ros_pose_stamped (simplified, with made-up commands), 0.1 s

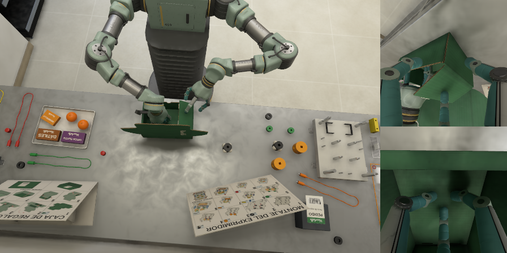R 536 -54 17, 0 0 -100, -89 45 0, 29, tips 0 -23 146, 20 11 146, -19 11 146. L 474 100 98, 40 -41 -82, 11 91 -40, 87, tips 0 51 147, 44 -26 147, -47 -24 146. Base. Camera 912 102 1149, -30 0 -95, -7 100 2
right_pose: {position: {x: 0.5359, y: -0.0542, z: 0.0174}, orientation: {x: -0.522, y: 0.853, z: -0.001, w: 0.000}}
right_gripper: {position: 0.0289}
right_thumb: {thumb_x: 0.0000, thumb_y: -0.0226, thumb_z: 0.1465}
right_index: {index_x: 0.0196, index_y: 0.0112, index_z: 0.1464}
right_middle: {middle_x: -0.0191, middle_y: 0.0113, middle_z: 0.1463}
left_pose: {position: {x: 0.4745, y: 0.0996, z: 0.0984}, orientation: {x: 0.009, y: 0.954, z: -0.214, w: 0.210}}
left_gripper: {position: 0.0871}
left_thumb: {thumb_x: 0.0000, thumb_y: 0.0512, thumb_z: 0.1468}
left_index: {index_x: 0.0440, index_y: -0.0257, index_z: 0.1470}
left_middle: {middle_x: -0.0465, middle_y: -0.0243, middle_z: 0.1458}
base: {forward: 0.0000, left: 0.0000, turn_left: 0.000}

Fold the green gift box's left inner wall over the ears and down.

right_pose: {position: {x: 0.5358, y: -0.0550, z: 0.0063}, orientation: {x: -0.522, y: 0.853, z: 0.001, w: -0.001}}
right_gripper: {position: 0.0358}
right_thumb: {thumb_x: 0.0000, thumb_y: -0.0242, thumb_z: 0.1472}
right_index: {index_x: 0.0195, index_y: 0.0130, index_z: 0.1477}
right_middle: {middle_x: -0.0261, middle_y: 0.0132, middle_z: 0.1483}
left_pose: {position: {x: 0.4778, y: 0.0894, z: 0.0879}, orientation: {x: 0.008, y: 0.957, z: -0.191, w: 0.219}}
left_gripper: {position: 0.0798}
left_thumb: {thumb_x: 0.0000, thumb_y: 0.0479, thumb_z: 0.1468}
left_index: {index_x: 0.0406, index_y: -0.0233, index_z: 0.1465}
left_middle: {middle_x: -0.0405, middle_y: -0.0244, middle_z: 0.1463}
base: {forward: 0.0001, left: 0.0000, turn_left: 0.000}
